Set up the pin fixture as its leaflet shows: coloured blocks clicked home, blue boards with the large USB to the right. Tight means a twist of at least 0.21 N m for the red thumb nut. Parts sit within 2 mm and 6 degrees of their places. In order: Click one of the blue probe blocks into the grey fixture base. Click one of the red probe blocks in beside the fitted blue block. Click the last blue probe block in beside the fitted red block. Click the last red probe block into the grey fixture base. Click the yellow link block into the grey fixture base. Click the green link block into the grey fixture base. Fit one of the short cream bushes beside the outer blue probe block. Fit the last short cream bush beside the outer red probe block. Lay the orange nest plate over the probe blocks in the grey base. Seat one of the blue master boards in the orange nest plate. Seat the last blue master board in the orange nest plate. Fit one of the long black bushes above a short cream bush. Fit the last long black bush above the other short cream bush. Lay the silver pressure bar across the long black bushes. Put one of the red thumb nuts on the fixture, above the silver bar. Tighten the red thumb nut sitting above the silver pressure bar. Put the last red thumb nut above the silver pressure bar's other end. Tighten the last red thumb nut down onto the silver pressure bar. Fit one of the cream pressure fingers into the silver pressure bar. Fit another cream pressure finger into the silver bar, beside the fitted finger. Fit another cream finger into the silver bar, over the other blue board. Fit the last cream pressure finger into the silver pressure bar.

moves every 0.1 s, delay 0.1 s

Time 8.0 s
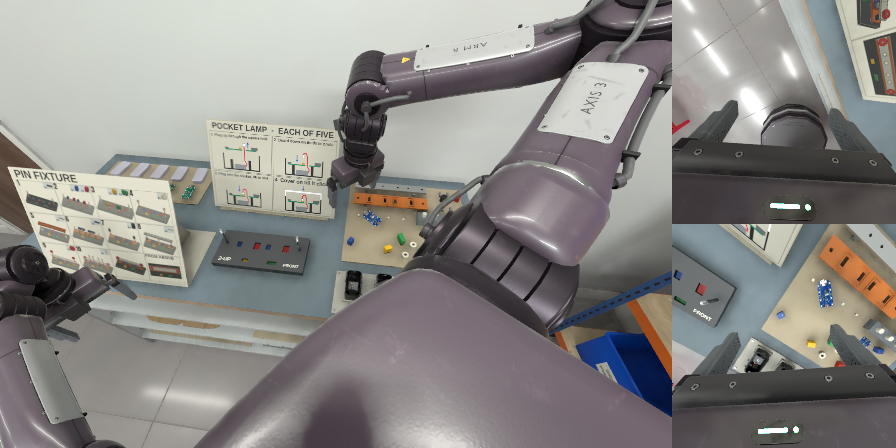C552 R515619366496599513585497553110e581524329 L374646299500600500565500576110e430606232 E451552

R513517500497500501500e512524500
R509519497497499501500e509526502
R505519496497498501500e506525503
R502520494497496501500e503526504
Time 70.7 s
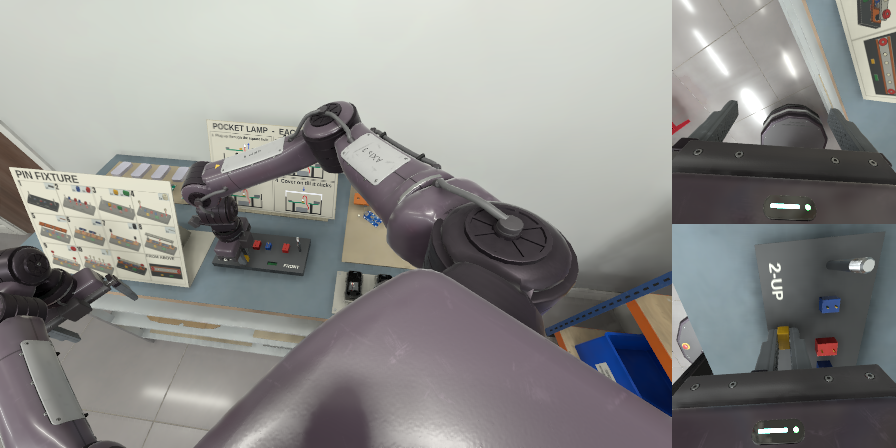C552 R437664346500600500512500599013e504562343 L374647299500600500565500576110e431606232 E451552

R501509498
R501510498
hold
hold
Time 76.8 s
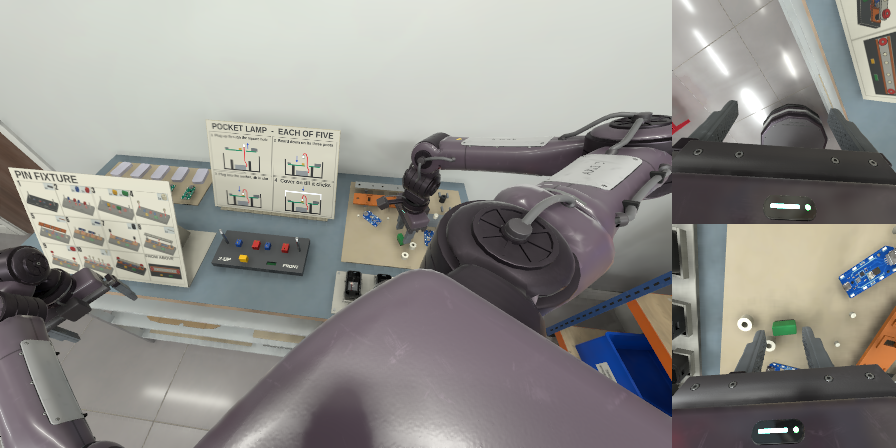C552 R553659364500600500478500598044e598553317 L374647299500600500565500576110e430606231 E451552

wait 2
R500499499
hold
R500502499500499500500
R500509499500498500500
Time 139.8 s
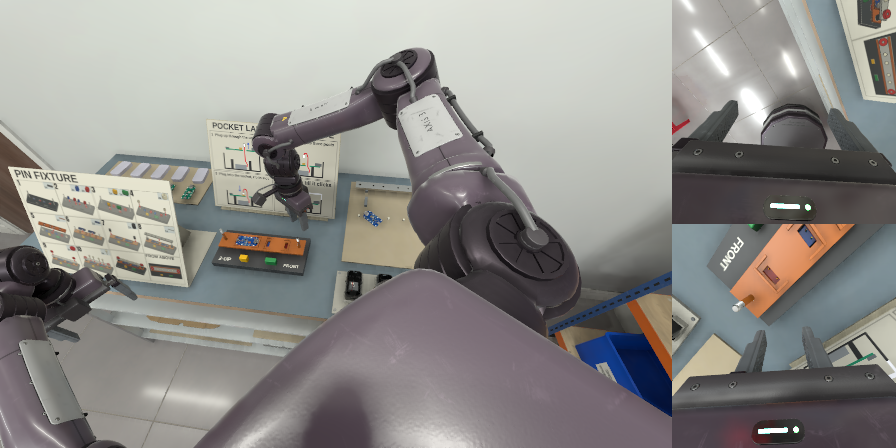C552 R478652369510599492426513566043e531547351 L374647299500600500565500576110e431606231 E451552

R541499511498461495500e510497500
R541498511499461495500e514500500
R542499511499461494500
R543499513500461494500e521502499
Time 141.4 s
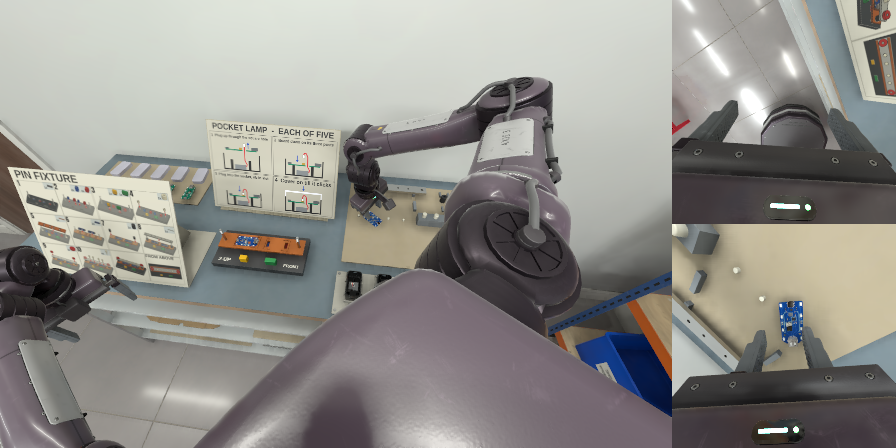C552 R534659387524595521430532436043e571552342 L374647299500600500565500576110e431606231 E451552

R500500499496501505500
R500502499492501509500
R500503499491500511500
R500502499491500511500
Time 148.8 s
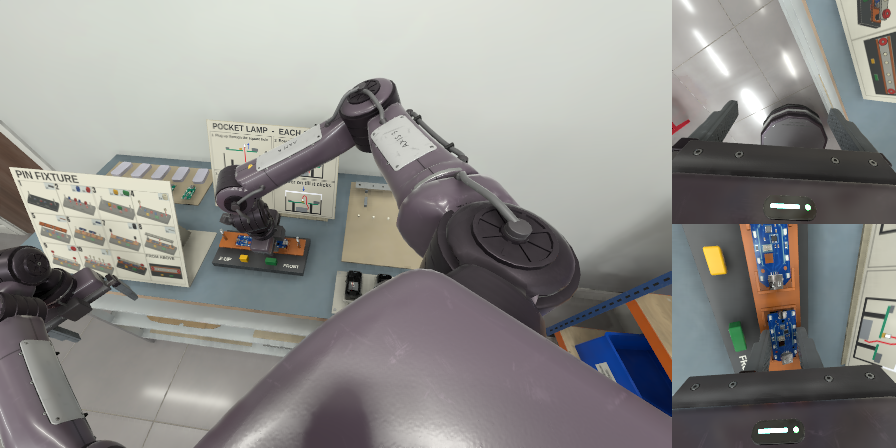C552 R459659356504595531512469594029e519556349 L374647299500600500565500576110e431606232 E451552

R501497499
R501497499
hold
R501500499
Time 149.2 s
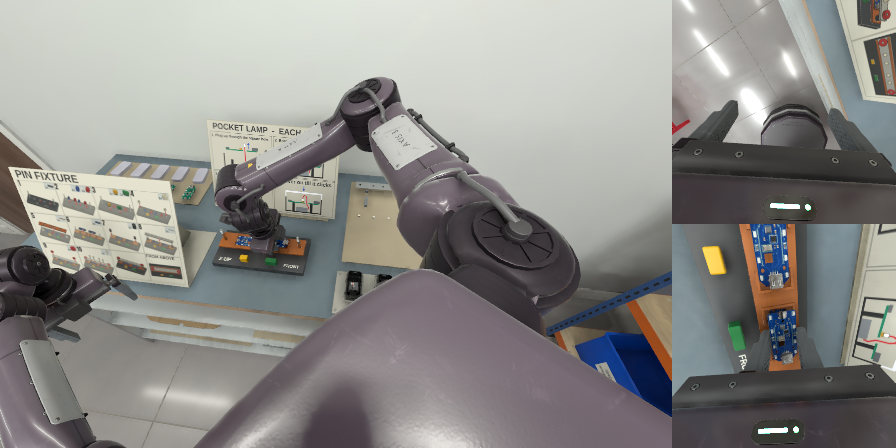C552 R460658356504595531512469594029e519555349 L374647299500600500565500576110e431606232 E451552

R500503499
R500504499
hold
hold
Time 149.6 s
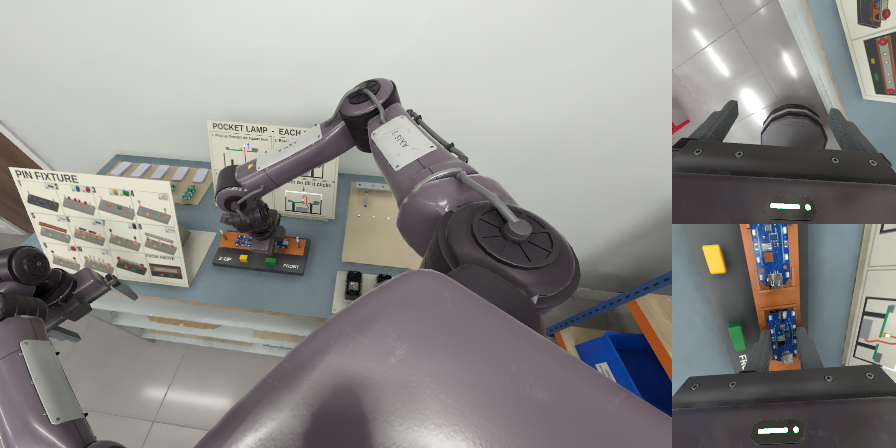C552 R460659356504595531512469594029e519556349 L374647299500600500565500576110e431606232 E451552

R501500499
R501498499
R500497500
R500497500
hold
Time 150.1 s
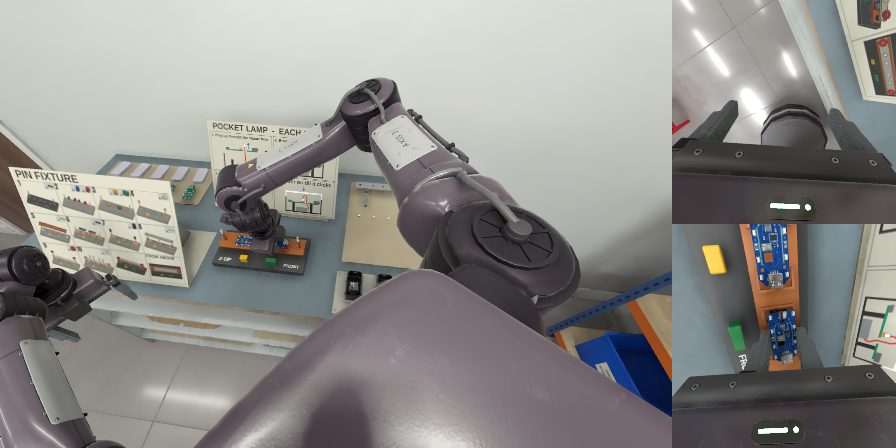C552 R460658356505595531512469594029e520556349 L374647299500600500565500576110e431606231 E451552

R500500499
R500503498
R500504499
R501503499
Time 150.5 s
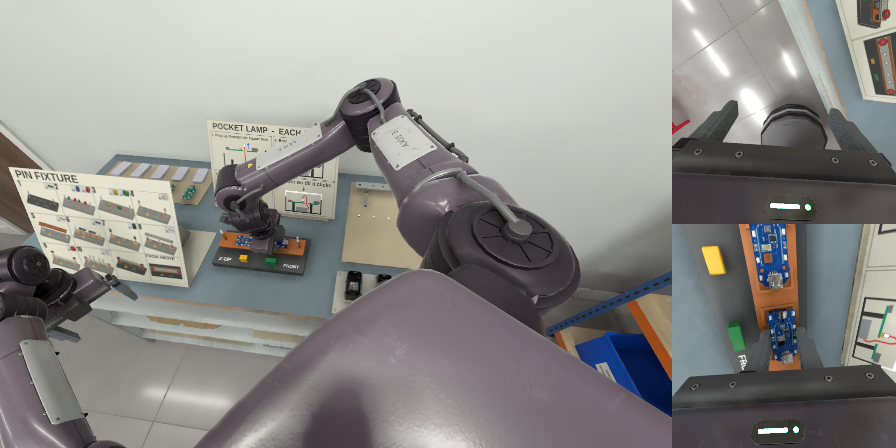C552 R460658356504595531512469594029e519556349 L374647299500600500565500576110e431606232 E451552

hold
hold
R501500499
R501498499
R500497499
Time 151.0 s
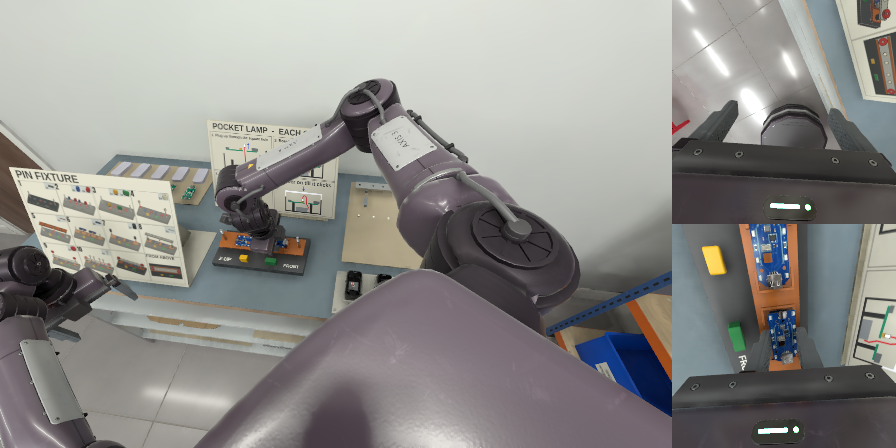C552 R459658356504595531512469594029e519556349 L374647299500600500565500576110e431606232 E451552

hold
hold
R500500499
R500502499
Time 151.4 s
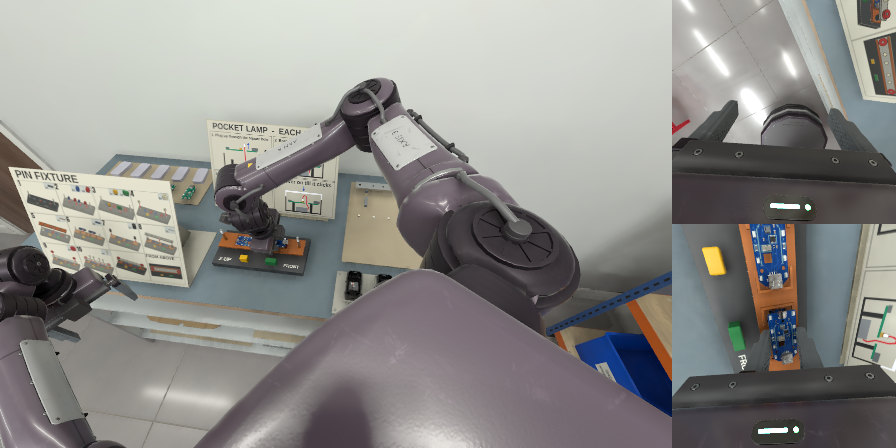C552 R460658356504595531512469594029e519556349 L374647299500600500565500576110e431606232 E451552

R500504499
R500503499
hold
hold
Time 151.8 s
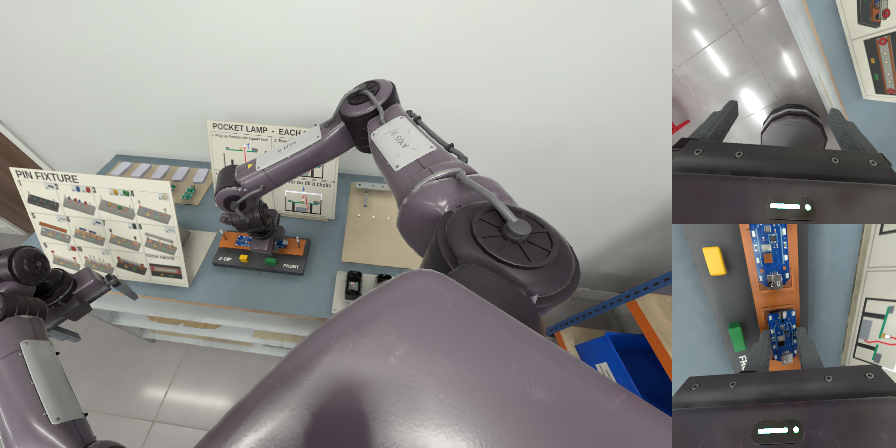C552 R459659357504595531512469594029e519556349 L374647299500600500565500576110e431606232 E451552

R501500499
R501498499e498497500
R500497499
hold
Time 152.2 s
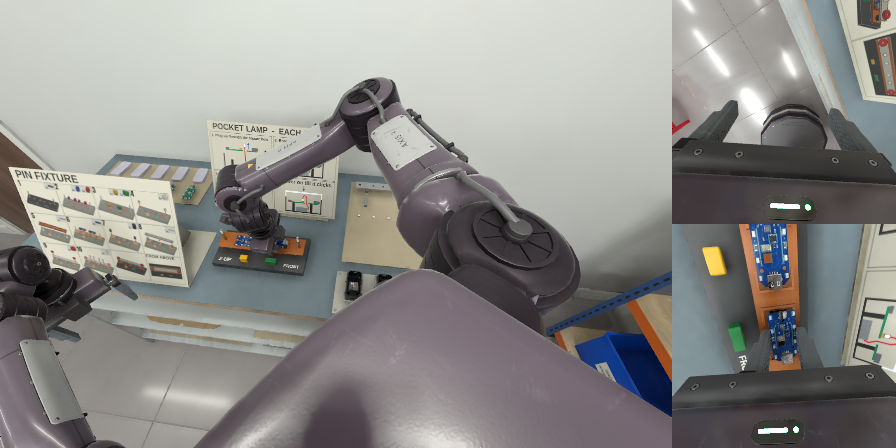C552 R460658356505595531512469594029e519555349 L374647299500600500565500576110e431606231 E451552

hold
R500500498
R500502498
R501504499
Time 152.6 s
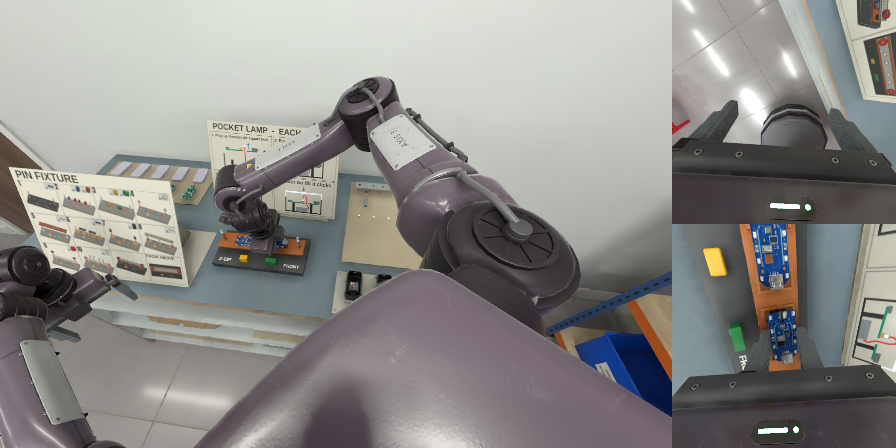C552 R459658356504595531512469594029e519555349 L374647299500600500565500576110e431606231 E451552

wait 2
R501502499
R501500499
R501497499
hold
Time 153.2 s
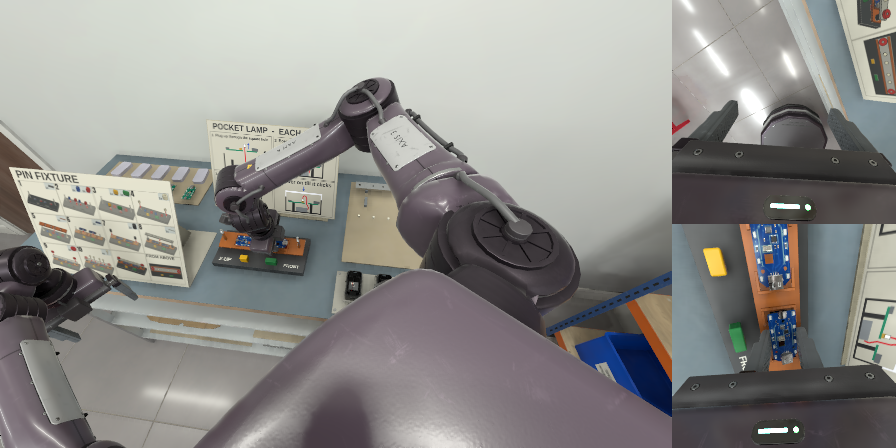C552 R459658356504595531512469594029e519556349 L374647299500600500565500576110e431606232 E451552

R502497499
R502499498
hold
R501502499
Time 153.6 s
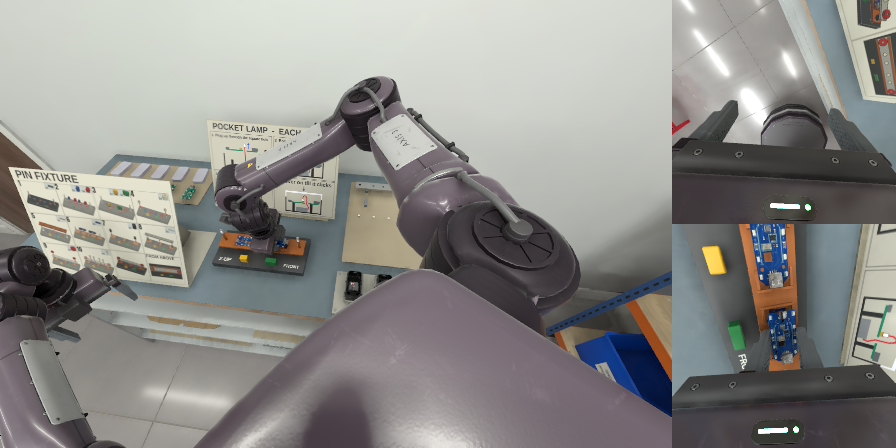C552 R460658356504595531512469594029e519555349 L374647299500600500565500576110e431606231 E451552

R501504499
hold
hold
R500500499
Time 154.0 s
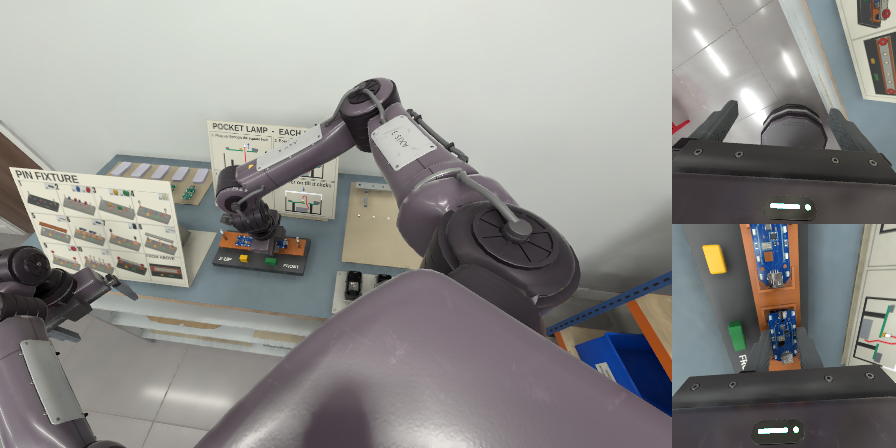C552 R460659356504595531512469594029e519556349 L374647299500600500565500576110e431606232 E451552

R500497499
hold
R500497500
hold
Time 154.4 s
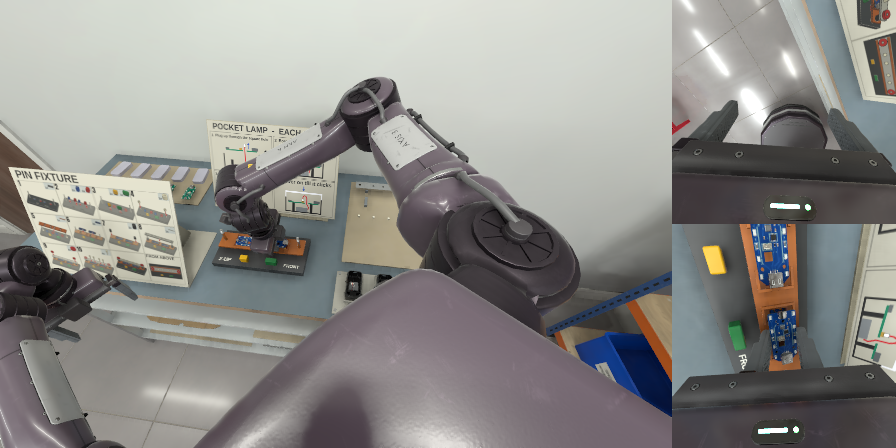C552 R460658356505595531512469594029e519555349 L374647299500600500565500576110e431606231 E451552

R501500499
R501503498
R500504499
hold
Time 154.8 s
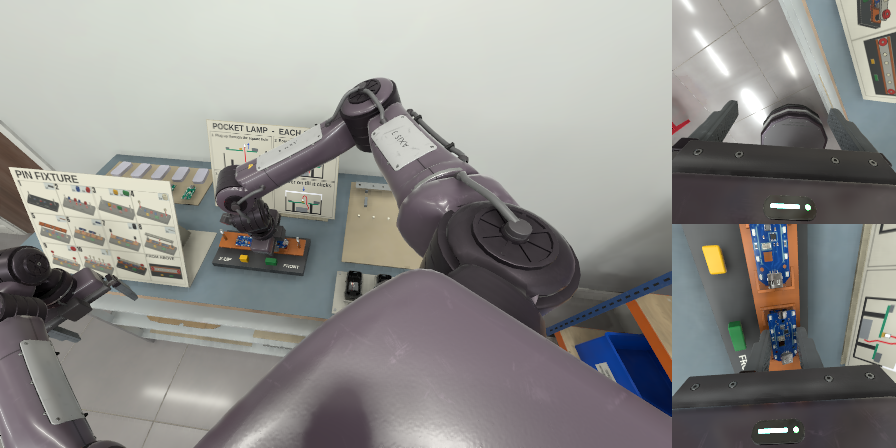C552 R460659356504595531512469594029e519556349 L374647299500600500565500576110e431606232 E451552

R500502499
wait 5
R501501500
hold
hold
R501500499
hold
R501501500
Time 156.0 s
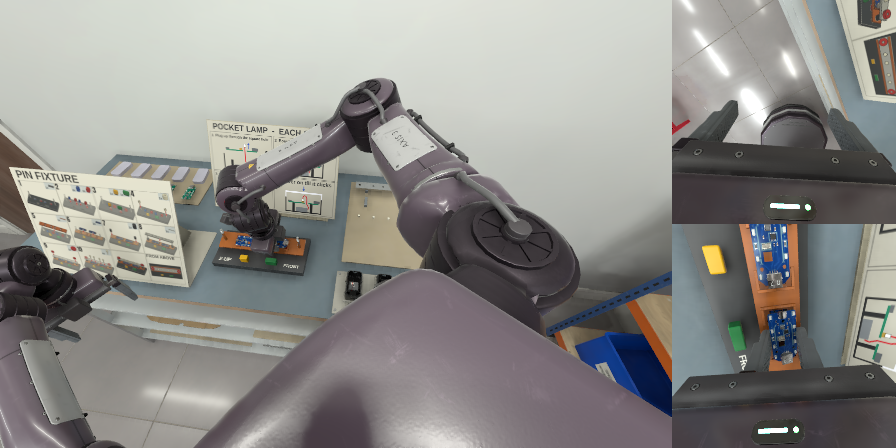C552 R460659356504595531512469594029e519556349 L374647299500600500565500576110e431606232 E451552

R501501499
R500501499
hold
R500501500
hold
R500500501
R501500501
hold
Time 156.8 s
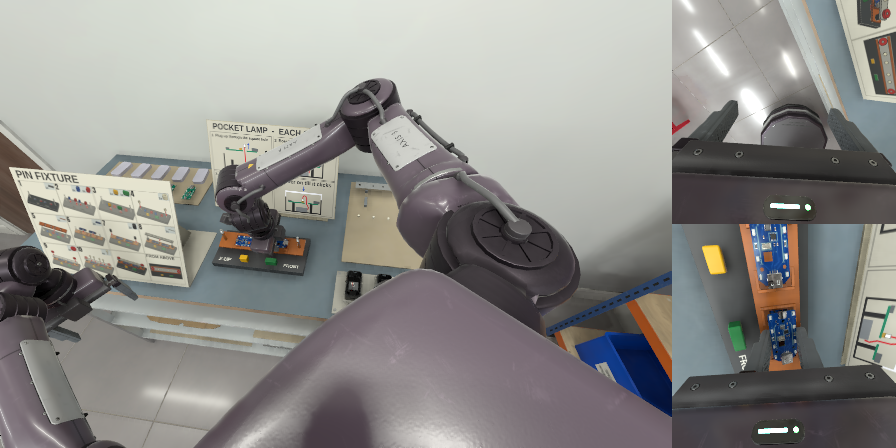C552 R460659357504595530512469594029e519556349 L374647299500600500565500576110e431606232 E451552

R502501500
R502501500501501500500
R503501500
hold
R502501498
hold
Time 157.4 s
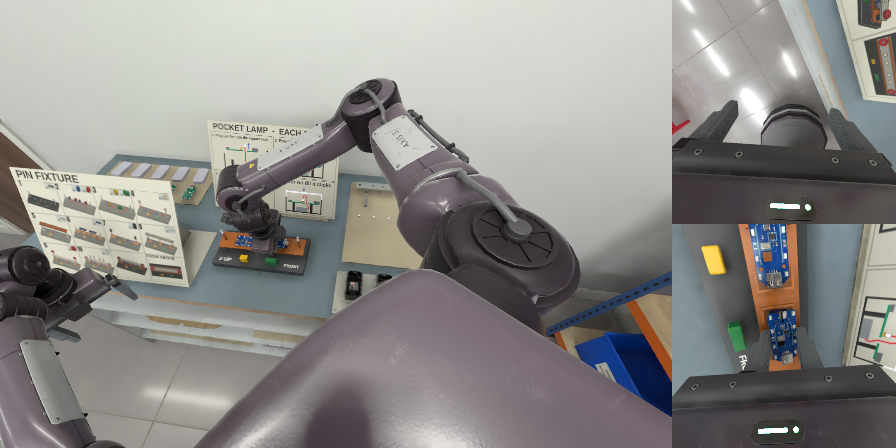C552 R460659356504595531513469594029e520556349 L374647299500600500565500576110e431606232 E451552

R502502498
R501502498
R500502497
hold
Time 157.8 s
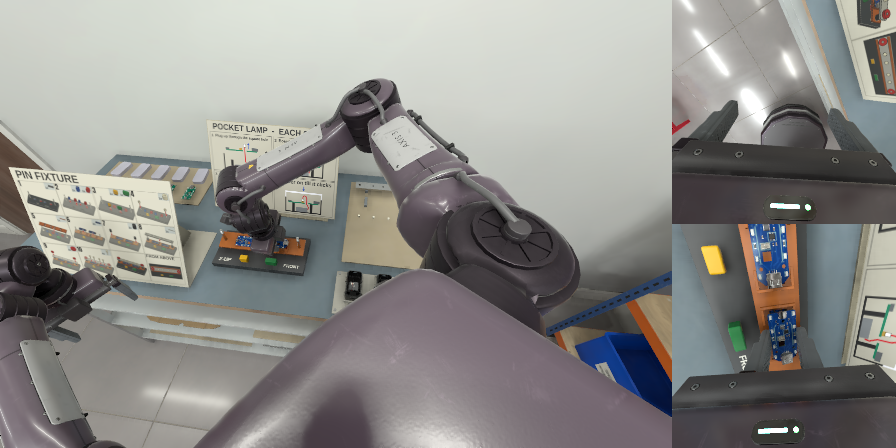C552 R460659356504595531513468594029e519556349 L374647299500600500565500576110e431606232 E451552

R499502498
R498502498
hold
R497501499
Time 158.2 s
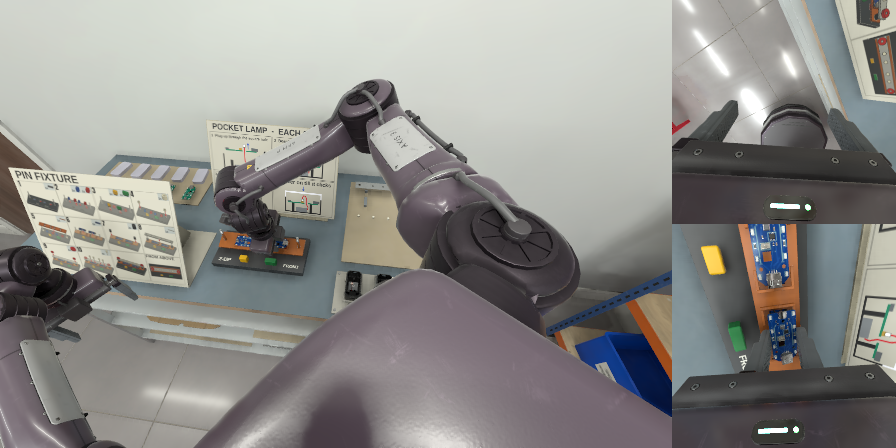C552 R459659356505595531513468594029e518556349 L374647299500600500565500576110e431606232 E451552

hold
R497500500
R498500500
R499500500
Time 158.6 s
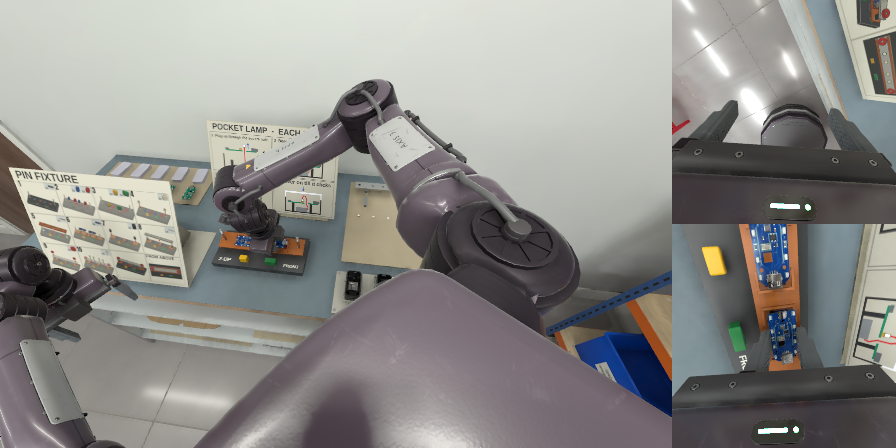C552 R459658357505595531512469594029e518556349 L374647299500600500565500576110e431606232 E451552

R502500500500499500500
hold
R502500500501499500500
hold
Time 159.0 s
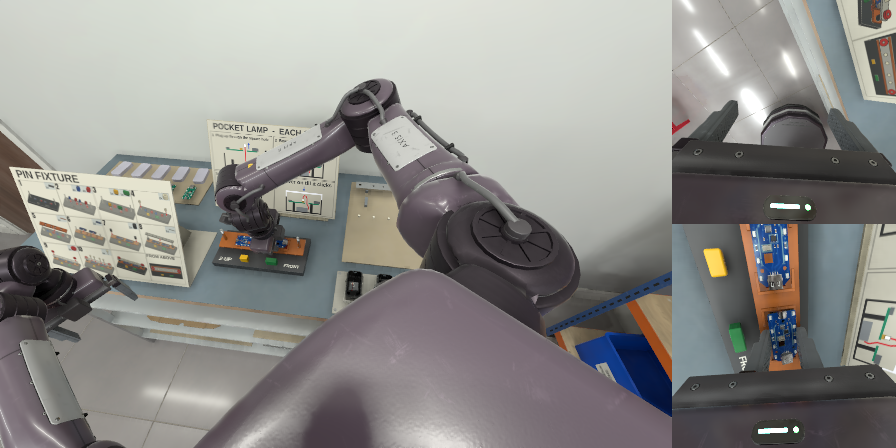C552 R459659357504595531512469594029e519556349 L374647299500600500565500576110e431606232 E451552

hold
R503501500500501500500
hold
hold
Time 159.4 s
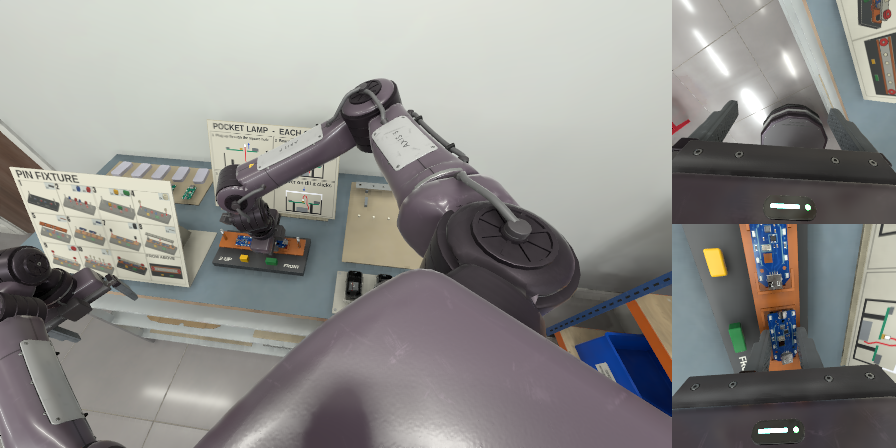C552 R459659357504595531512469594029e520556349 L374647299500600500565500576110e431606232 E451552

R504501500
R505501499
R505502499
R504502498
R504502497
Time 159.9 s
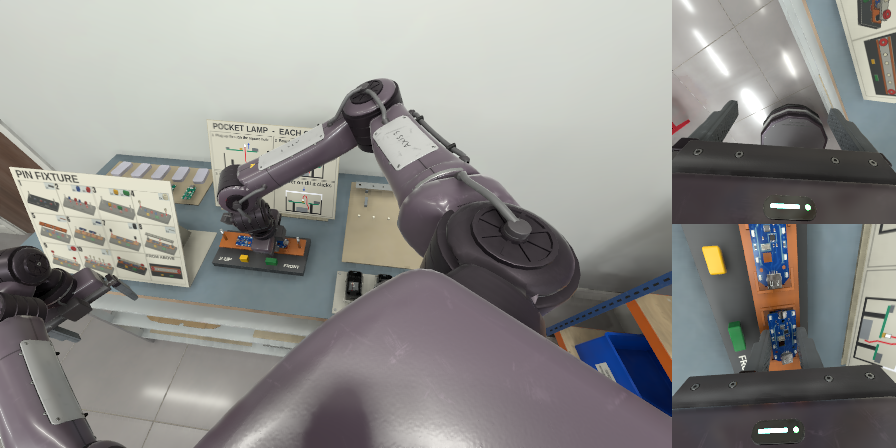C552 R460659356504595531512469594029e520556350 L374647299500600500565500576110e431606232 E451552

R503503497
R503503496
R502503495
R500499499500500500500
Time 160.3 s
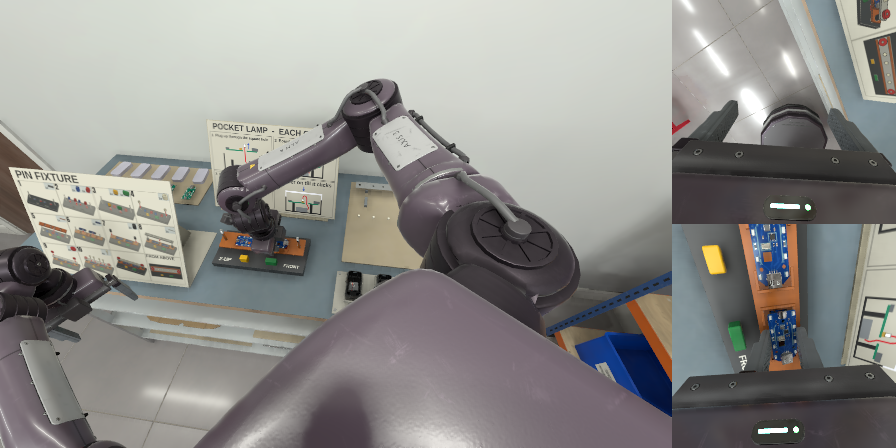C552 R460658356504595532513468594029e520556349 L374647299500600500565500576110e431606232 E451552

hold
hold
hold
hold
